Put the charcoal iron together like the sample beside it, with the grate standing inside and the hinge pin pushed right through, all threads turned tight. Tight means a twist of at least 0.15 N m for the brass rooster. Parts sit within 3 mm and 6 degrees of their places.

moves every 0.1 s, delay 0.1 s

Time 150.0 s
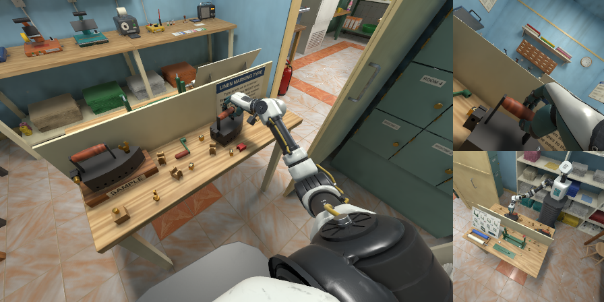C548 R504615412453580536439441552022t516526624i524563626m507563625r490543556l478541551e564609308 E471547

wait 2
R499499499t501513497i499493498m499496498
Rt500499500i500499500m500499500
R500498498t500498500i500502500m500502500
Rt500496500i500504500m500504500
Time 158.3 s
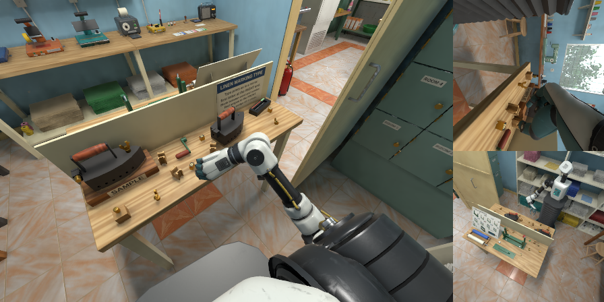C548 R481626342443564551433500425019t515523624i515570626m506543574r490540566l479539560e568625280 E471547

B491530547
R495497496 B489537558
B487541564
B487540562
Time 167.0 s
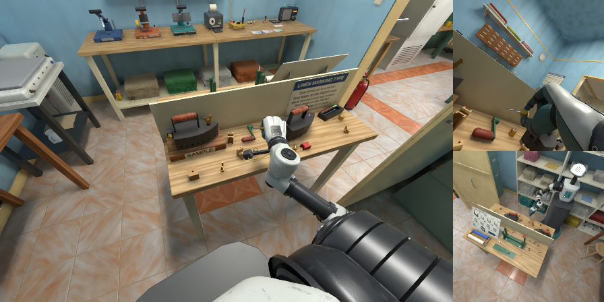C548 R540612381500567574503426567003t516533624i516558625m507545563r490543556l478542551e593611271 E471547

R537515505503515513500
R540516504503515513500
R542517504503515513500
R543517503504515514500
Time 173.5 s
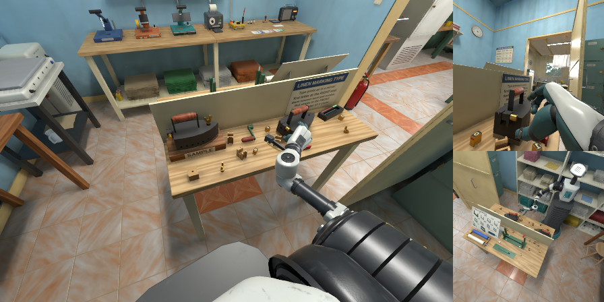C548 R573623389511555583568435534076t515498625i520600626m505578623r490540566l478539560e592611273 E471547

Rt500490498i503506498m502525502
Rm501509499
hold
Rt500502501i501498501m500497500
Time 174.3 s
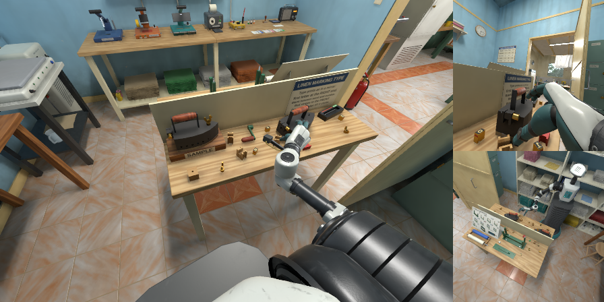C548 R570622389509557582566435538078t515499626i523590625m506593625r490540566l478539560e592611273 E471547

R472492496490488493500t500506499i500487500m500488500
R470492497490486492500t500509499i500487500m500488499
R471494497490486492500t500510499i500488500m500488500
R471494497490485492500t500511500i500488500m500488500
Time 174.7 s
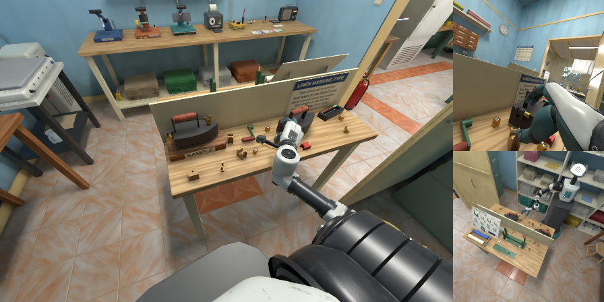C548 R559620387502567574551435557053t515509624i523576625m506578625r490540566l478539560e592611273 E471547

R471495495491485492500t500511500i500490500m500489500
R472495494491485492500t500511500i500496500m500495500
R472496493491485492500t500511500i500497500m500496500
R473497492491484492500t500499500i500499500m500499500
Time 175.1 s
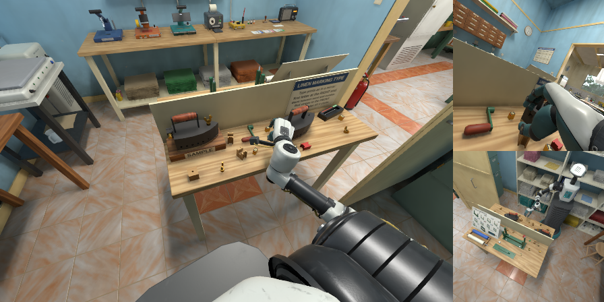C548 R547619385495576564530440574029t515522624i523566625m506567625r490540566l478539560e592611274 E471547

R474498490492484492500t500503499i500496499m500496499r500500499l501500499
R474498489492484492500t500504500i500499500m500499500r500500501l501500500
R474499488492484492500t500505500i500499500m500499500r500499500
R475500487492484493500t501508499i500498500m500498500r500500498l500500498
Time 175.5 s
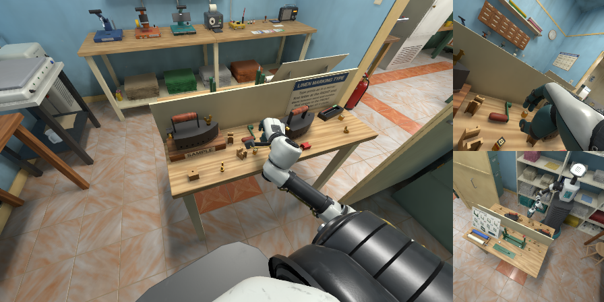C548 R537619381491584553506447585022t515527624i523563625m506564625r490540566l479539559e591611275 E471547

R476501485492484493500t500499500i500501500m500501500r500501500l499500500
R477502485492484492500t500503500i500499500m500498500r500501500l500500499
R478502485493484492500t499499501i500502501m500501501r500500502l500500501
R478503485493484492500
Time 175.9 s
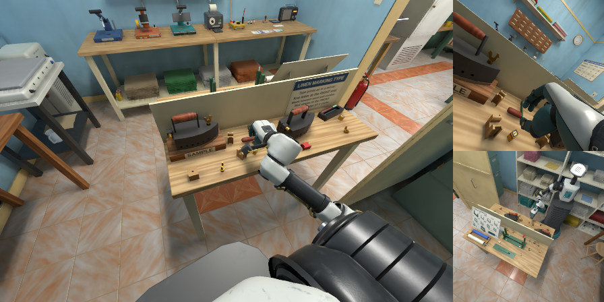C548 R528620375490590542482457589018t515530624i523563625m506563625r490541565l478539559e589613276 E471547

R479503486493483493500t500499500
R479504486493483493500m500501500
R481504488494483493500
R481504488494483493500
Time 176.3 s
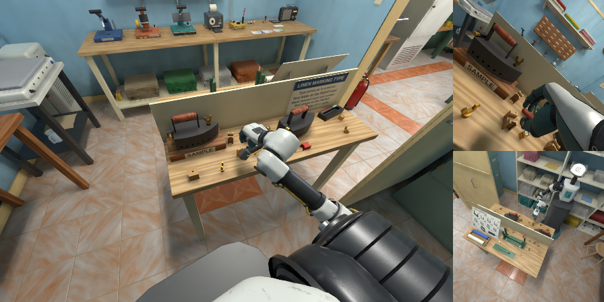C548 R520623369491595530458469585020t515529624i523564626m506564626r490540566l478539559e586615278 E471547

R482504490494483493500
R482503492494483494500
R482503493494483494500
R482502494495482494500
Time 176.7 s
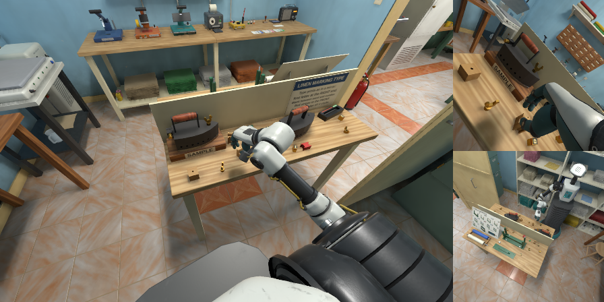C548 R514625365494598521436480574020t515529624i523564626m506564626r490540566l478539559e580617282 E471547

R482501495495482495500
R482500497495482496500
R483499497495482497500
R483498497495481497500
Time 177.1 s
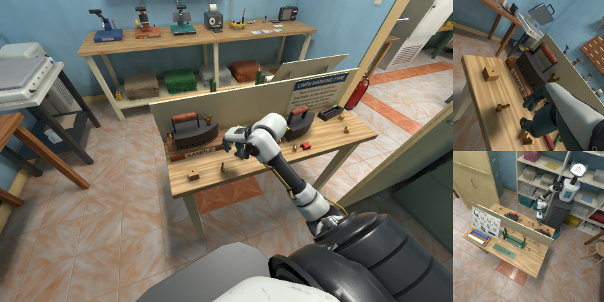C548 R507626363496599513418490556020t515529624i523564626m506564626r490540566l478539559e571620288 E471547

R484498497496481497500
R485497496496481498500
R487496495496482498500
R488496493495482498500
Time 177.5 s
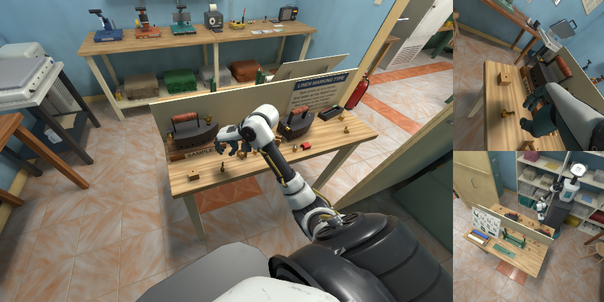C548 R501625361498600506406496533020t515529624i523564626m506564626r490540566l478539559e563620295 E471547

R491504493496484498500
R493515493497487498500
R497521495498493499500
R498522497
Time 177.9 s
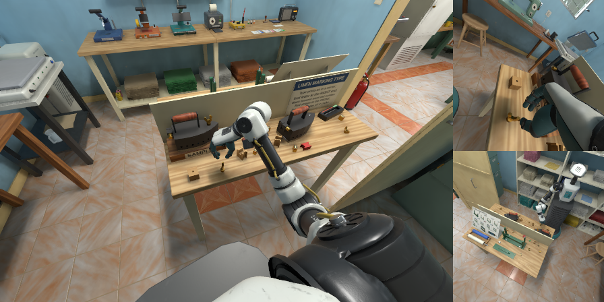C548 R498629359500600500401500513020t515529624i523564626m506564626r490540566l478539559e556620298 E471547

R500515499
hold
hold
hold
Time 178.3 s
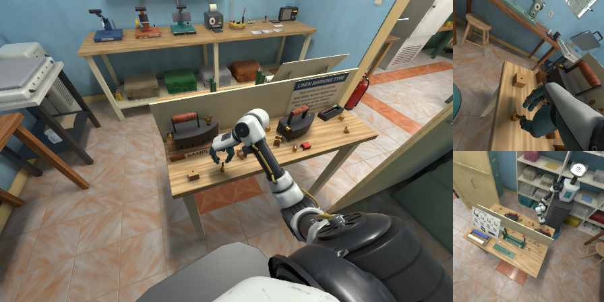C548 R498634358500600500401500513020t515529624i523564626m506564626r490540566l478539559e555622296 E471547

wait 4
R500503498500497500500
R500509497500494500500
R500516497500495500500
R499520498501497500500
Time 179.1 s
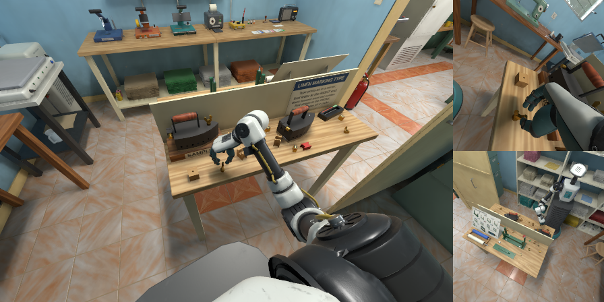C548 R498637358500600500400500508020t515529624i523564626m506564626r490540566l478539559e555622296 E471547

R499520499
R500516499
R499508499500500500500
hold
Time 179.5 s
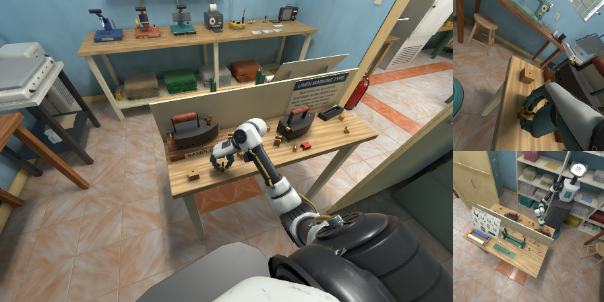C548 R498645358500600500400500506020t515529624i523564626m506564626r490540566l478539559e554624292 E471547

R499499499
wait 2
Rt500504500i500494499m500494499
hold
Rt500504500i500494500m500495500
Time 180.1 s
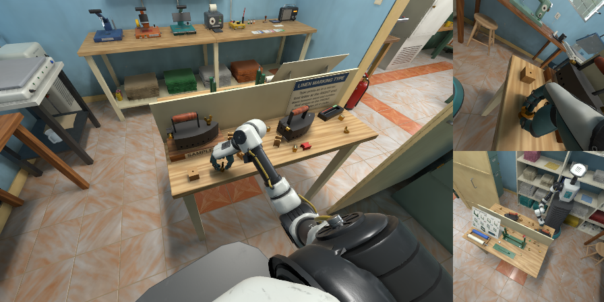C548 R498645358500600500400500506015t515531624i523561625m506561625r490540566l478539559e554624292 E471547

Rt500504500i500496500m500496500
Rt500504500i500496500m500496500
Rt500504500i500495500m500495500
Rt500499500i500495500m500495500
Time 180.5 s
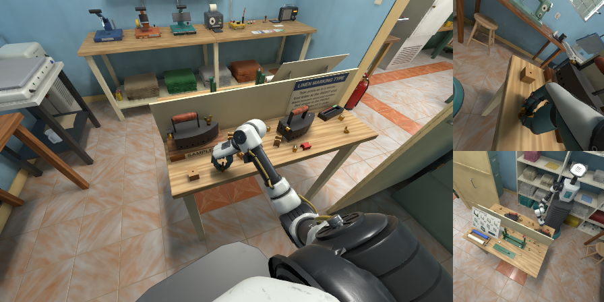C548 R498645358500600500400500506006t515535624i524556626m506556625r490540566l478539559e554624292 E471547

Rt500504499i500498499m500499499r500500499
R500499499t501512496i499497498m499497498r500500497l501500498
Rt502519493i499496497m499496496
R500494499i498493497m499493496r500500497l501501497
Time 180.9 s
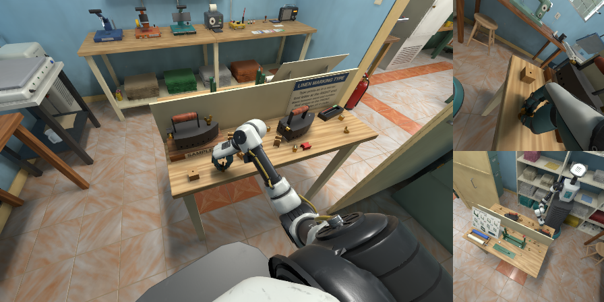C548 R498645358500600500400500506003t515537624i524555625m506555625r490540564l479539558e554624292 E471547

R499485499i498491497r500500497
R499475499t502515495m500492497r500500497l501500498
R499468499r500500497l500500498
R503464498500501500500r500500497l500500498
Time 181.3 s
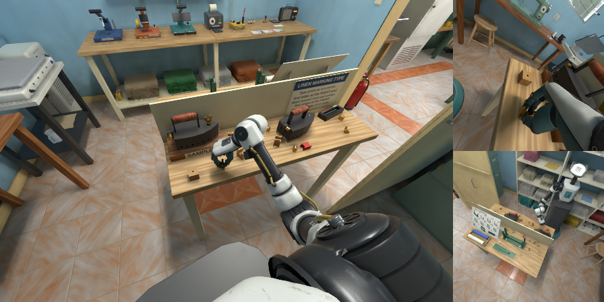C548 R498639358500600500400500506003t515537624i524555626m506555625r490540561l479540555e555623294 E471547

R508463497501503500500
R514466493502505501500r500501497l500501498
R518471487502505501500
R517477482501504501500
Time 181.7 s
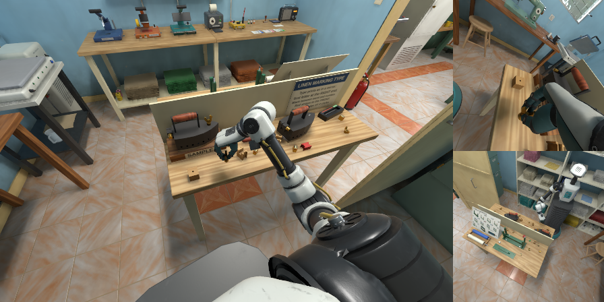C548 R502626356499600502401499511003t515537624i524555625m506555625r490541558l479540553e563618298 E471547

R512483481500503501500r499501499l500501498
R506489485499502501500
hold
Rr500501499
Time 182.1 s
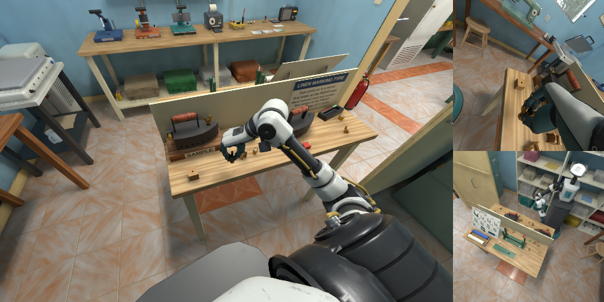C548 R507620350498600502401498515003t515537624i524555625m506555625r490542557l478542551e582607298 E471547

R498499500
hold
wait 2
B500498499
B501492495
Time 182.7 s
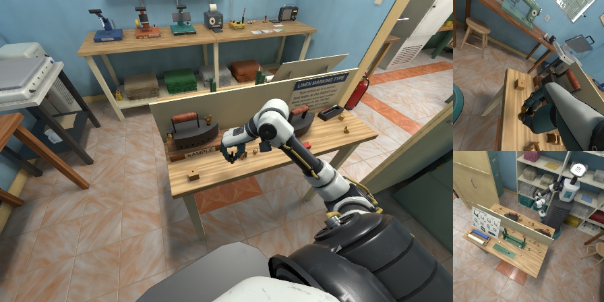C548 R507620350498600502401498515003t515537624i524555625m506555625r490542556l478542551e582607298 E471547

B502484489
B503475483
B504467478
B504460473
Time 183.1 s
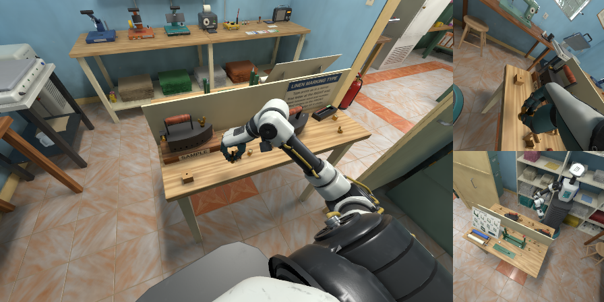C548 R508620351499600502401498515003t515537624i524555625m506555625r490542556l478542551e584607299 E471547

B504455470
B505451467
B505449466
B505447464
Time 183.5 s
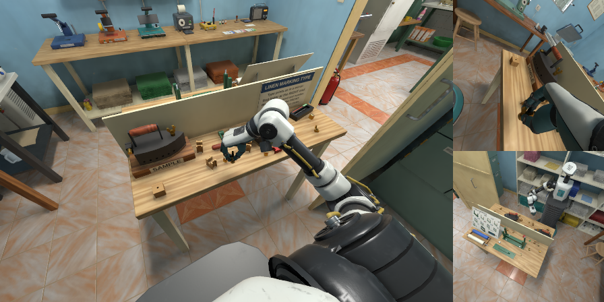C548 R507620350498600502401498515003t515537624i524555625m506555625r490542556l478542551e583607298 E471547

B505447464
B505449466
B504453468
B504457471
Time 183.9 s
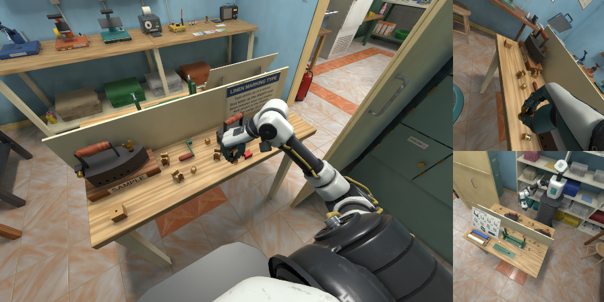C548 R507620350498600502401498515003t515537624i524555625m506555625r490542556l478542551e582607297 E471547

B504463475
B503470480
B502477484
B502485490
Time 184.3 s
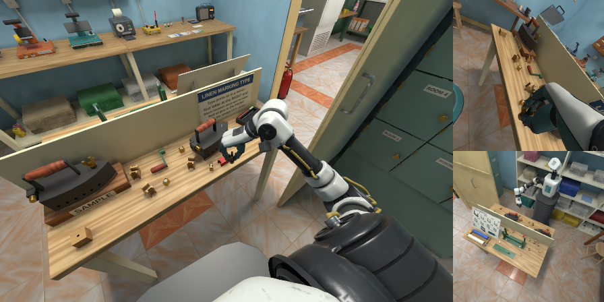C548 R506620350498600502401498515003t515537624i524555625m506555625r490542556l478542551e581607297 E471547

hold
hold
hold
hold
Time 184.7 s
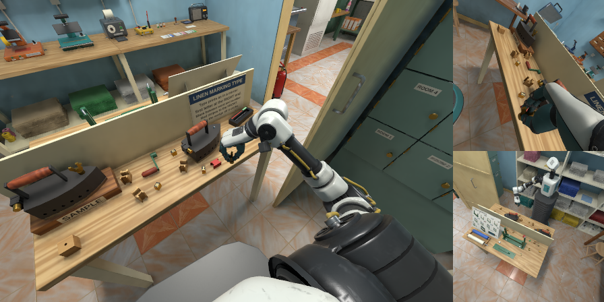C548 R506620350498600502401498515003t515537624i524555625m506555625r490542556l478542551e581608297 E471547

hold
hold
hold
hold
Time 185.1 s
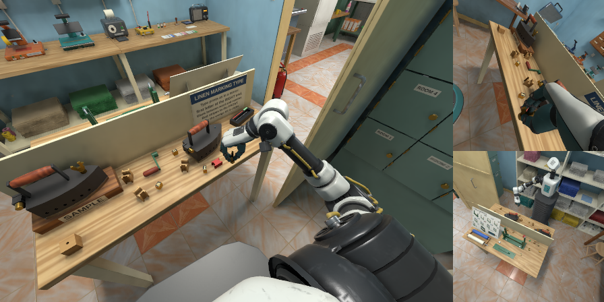C548 R507620350498600502401498515003t515537624i524555625m506555625r490542556l478542551e582607298 E471547

hold
R499498508501501500500
R501497519502502501500
R502496530502504501500
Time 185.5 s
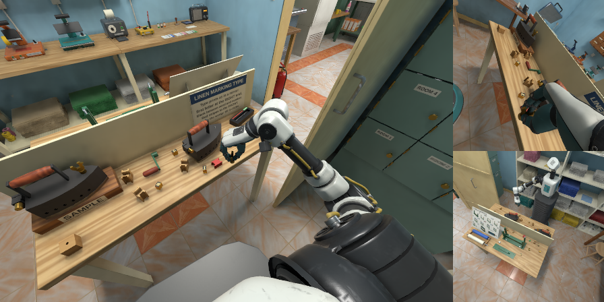C548 R507620351498600502401498515003t515537624i524555625m506555625r490542556l478542551e582607298 E471547

R502495538503505501500
R501494545503505502500
R500494548503505502500
R498494550503505502500
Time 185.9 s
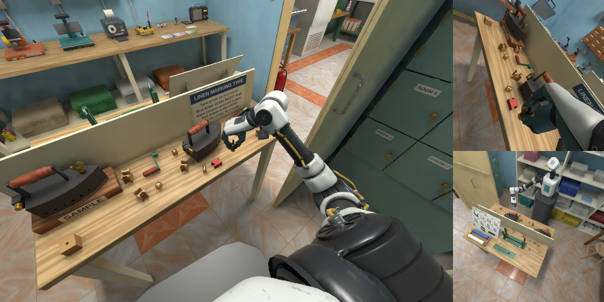C548 R508619366496600506402495521003t515537624i524555625m506555625r490542556l478542551e574608303 E471547

R496493550502504502500
R491493549
R486492547500501501500
R477491541499498501500
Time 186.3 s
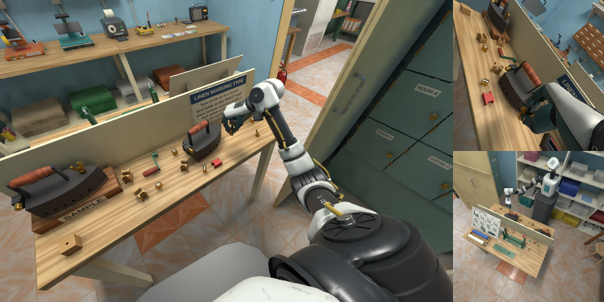C548 R507617387494599508404492526003t515537624i524555625m506555625r490542556l478542551e558607313 E471547

R471489533498495501500
R465487524497492500500
R465489516497491499500
R473502507499493499500t501515495i498491496m499492496r500501500
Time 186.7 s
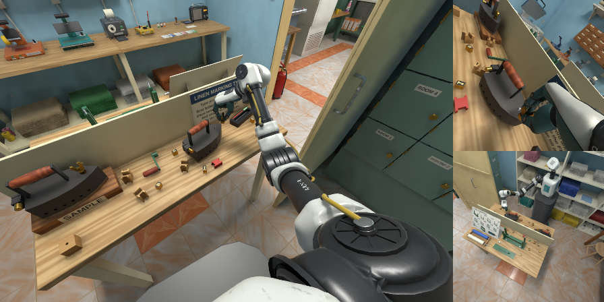C548 R496613401492600503402491520003t515537624i524555625m506555625r490542556l478542551e537597325 E471547

R485516502500496500500
R495521499
R499516499
R500508499
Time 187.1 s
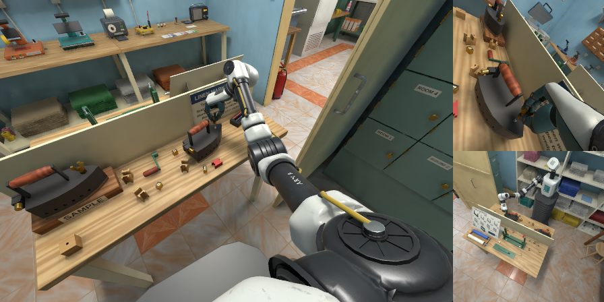C548 R489618404492600501401492513003t515537624i523554625m506555625r490543556l478542551e530592327 E471547

hold
R499498498
hold
hold
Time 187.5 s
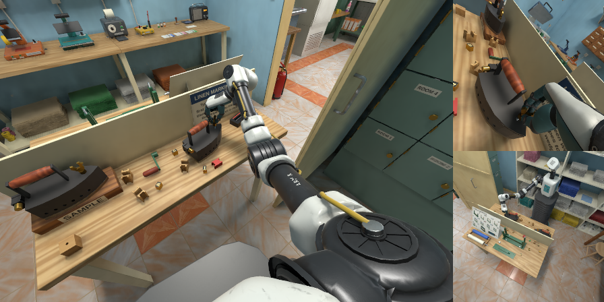C548 R489621404492600501401492513003t515537624i523554625m506555625r490543556l478542551e529593327 E471547

hold
hold
R500498498
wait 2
R501499498500499499500
R501501498500499498500
R500502498
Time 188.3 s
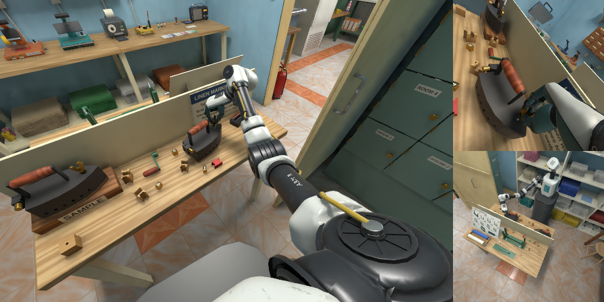C548 R489621403492600501401492513003t515537624i523554625m506555625r490543556l478542551e529593327 E471547

R500503498501500499500
R500503498
R500503498
R500502499
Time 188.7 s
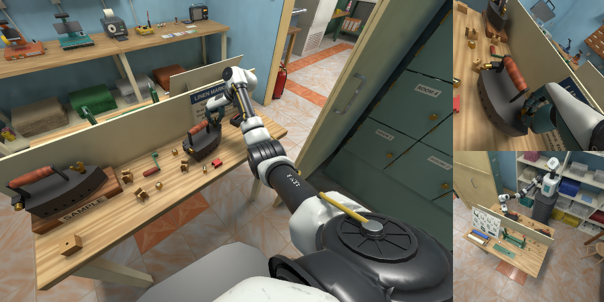C548 R489623403494600502401494513003t515537624i523554625m506555625r490543556l478542551e529594326 E471547

R500502499
R499500498500504500500
R499499498500509500500
R499498498500515500500
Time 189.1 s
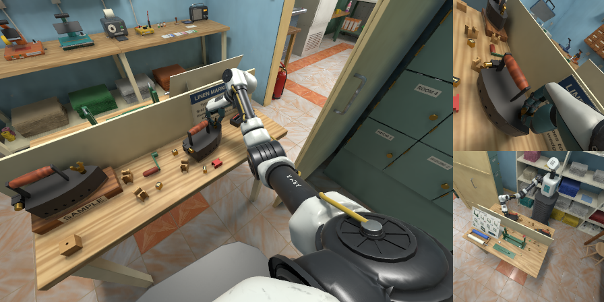C548 R489624403494600502401494515003t515537624i523554625m506555625r490543556l478542551e529595326 E471547

R500498498500519500500
R500498498500520500500
R500498498500520500500
R499498498500520500500
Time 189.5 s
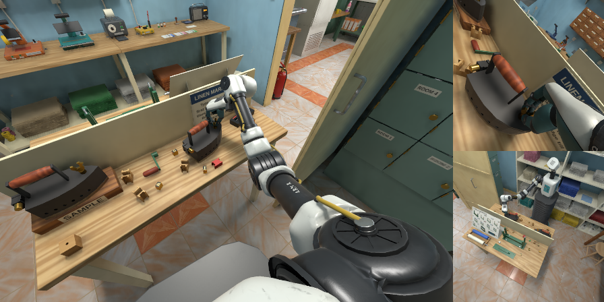C548 R489624403494600503407494537003t514537624i523554625m506555625r490543556l478542551e530602321 E471547

R499498498500521500500
R500498498500521499500
R499498498500521499500
R499498498501520500500t504515495m500490495
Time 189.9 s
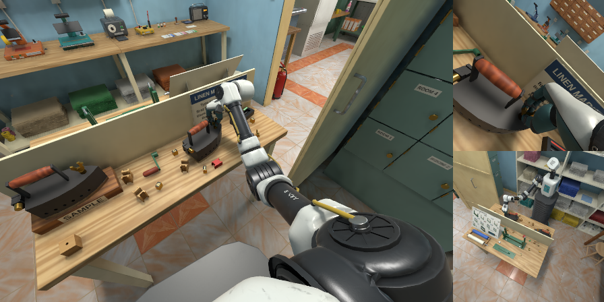C548 R489624403496600504422494563003t514537624i523554625m506556625r490543556l478542551e529607316 E471547

R499498498501519500500
R500498498500512500500
hold
hold
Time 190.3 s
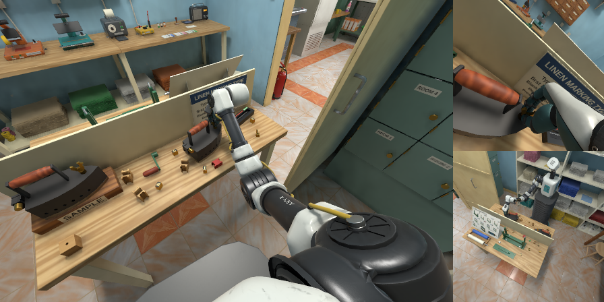C548 R489624404497600506440493580003t515537624i523554625m507556625r490543556l478542551e525610313 E471547

hold
R499498498t501507498i499496499m499495498
Rt500499500i500499500m500499500
Rt500498500i500502500m500502500
Rt500496500i500504500m500504500
Rt500496500i500504500m500504500
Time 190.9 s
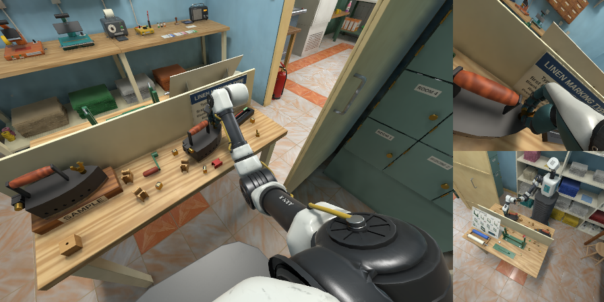C548 R489624404497600505440494580007t514535624i524556625m507557626r490543556l478542551e525610313 E471547

Rt500498500i500504500m500504500
Ri500503500r500500503l500499501
Rt501500500r500498506l500498505
R499497500t501489500i500512500m499511500r500499504l500499504
